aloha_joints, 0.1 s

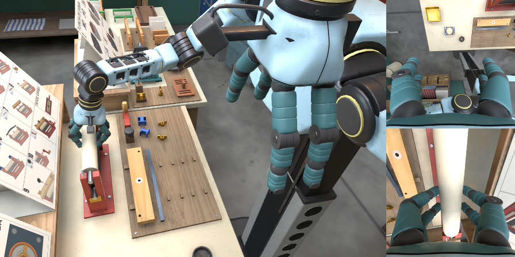R joints 31 20 -36 82 28 -89 27, 538 -175 973, 17 1 -98, 98 4 17, 34, tips 19 -25 130, 19 26 130, -19 26 130, -19 -25 130. L joints 169 72 -120 124 -44 116 -34, 272 281 1418, 0 0 -100, 0 -100 0, 112, tips 19 66 131, 19 -66 131, -19 -66 131, -19 66 131. Torso joints 899. Base. Camera 418 487 1636, -21 -69 -69, -97 22 7
[2.948, 1.264, -2.086, 2.160, -0.771, 2.018, -0.590, 1.00, 0.019, 0.066, 0.131, 0.019, -0.066, 0.131, -0.019, -0.066, 0.131, -0.019, 0.066, 0.131, 0.543, 0.353, -0.623, 1.431, 0.497, -1.546, 0.473, 0.31, 0.019, -0.025, 0.130, 0.019, 0.026, 0.130, -0.019, 0.026, 0.130, -0.019, -0.025, 0.130, 0.899, 0.000, 0.000, 0.000]

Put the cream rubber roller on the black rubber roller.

[2.949, 1.266, -2.086, 2.162, -0.771, 2.019, -0.589, 1.00, 0.019, 0.066, 0.131, 0.019, -0.066, 0.131, -0.019, -0.066, 0.131, -0.019, 0.066, 0.131, 0.523, 0.341, -0.633, 1.373, 0.481, -1.476, 0.460, 0.17, 0.019, 0.008, 0.114, 0.019, -0.024, 0.095, -0.019, -0.024, 0.095, -0.019, 0.023, 0.097, 0.899, 0.000, 0.000, 0.000]
